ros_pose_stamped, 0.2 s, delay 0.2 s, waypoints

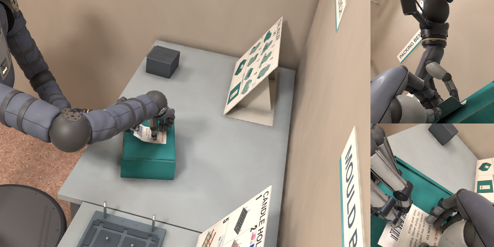R 589 -68 855, 6 0 -100, 24 97 1, 31, tips 15 23 124, 21 69 126, 4 69 126, -13 70 122, -27 72 109. L 518 -66 867, 88 -8 -47, -47 6 -88, 0, tips 15 -42 124, 23 -53 125, 6 -53 125, -11 -43 56, -22 -42 51. Base. Camera 467 -1247 1838, 14 77 -62, 99 -9 11
right_pose: {position: {x: 0.5893, y: -0.0682, z: 0.8555}, orientation: {x: 0.123, y: 0.992, z: 0.003, w: 0.029}}
right_gripper: {position: 0.0308}
right_thumb: {thumb_x: 0.0147, thumb_y: 0.0233, thumb_z: 0.1241}
right_index: {index_x: 0.0208, index_y: 0.0688, index_z: 0.1256}
right_middle: {middle_x: 0.0041, middle_y: 0.0694, middle_z: 0.1256}
right_ring: {ring_x: -0.0129, ring_y: 0.0700, ring_z: 0.1220}
right_little: {little_x: -0.0272, little_y: 0.0721, little_z: 0.1094}
left_pose: {position: {x: 0.5179, y: -0.0664, z: 0.8670}, orientation: {x: -0.572, y: 0.638, z: -0.379, w: 0.349}}
left_gripper: {position: 0.0000}
left_thumb: {thumb_x: 0.0149, thumb_y: -0.0418, thumb_z: 0.1242}
left_index: {index_x: 0.0231, index_y: -0.0532, index_z: 0.1251}
left_middle: {middle_x: 0.0058, middle_y: -0.0531, middle_z: 0.1252}
left_ring: {ring_x: -0.0105, ring_y: -0.0427, ring_z: 0.0559}
left_little: {little_x: -0.0222, little_y: -0.0418, little_z: 0.0507}
base: {forward: 0.0000, left: 0.0000, turn_left: 0.000}

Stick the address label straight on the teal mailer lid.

right_pose: {position: {x: 0.5891, y: -0.0705, z: 0.8464}, orientation: {x: 0.122, y: 0.992, z: 0.005, w: 0.026}}
right_gripper: {position: 0.0295}
right_thumb: {thumb_x: 0.0153, thumb_y: 0.0247, thumb_z: 0.1244}
right_index: {index_x: 0.0208, index_y: 0.0690, index_z: 0.1257}
right_middle: {middle_x: 0.0042, middle_y: 0.0690, middle_z: 0.1254}
right_ring: {ring_x: -0.0129, ring_y: 0.0701, ring_z: 0.1220}
right_little: {little_x: -0.0273, little_y: 0.0721, little_z: 0.1094}
left_pose: {position: {x: 0.5199, y: -0.0666, z: 0.8690}, orientation: {x: -0.572, y: 0.639, z: -0.379, w: 0.349}}
left_thumb: {thumb_x: 0.0146, thumb_y: -0.0426, thumb_z: 0.1238}
left_index: {index_x: 0.0230, index_y: -0.0532, index_z: 0.1246}
left_middle: {middle_x: 0.0058, middle_y: -0.0525, middle_z: 0.1247}
left_ring: {ring_x: -0.0107, ring_y: -0.0429, ring_z: 0.0557}
left_little: {little_x: -0.0218, little_y: -0.0418, little_z: 0.0505}
